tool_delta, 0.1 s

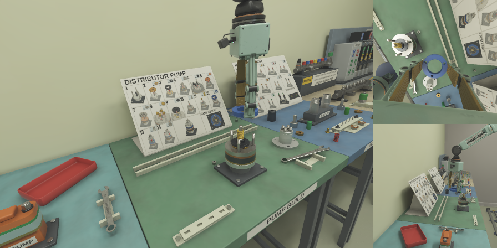R 180 189 585, 0 100 2, 0 -2 100, 84. Base. Camera 344, -3 37 93, 100 9 0

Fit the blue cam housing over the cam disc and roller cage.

R521445478502500500494 B500500500
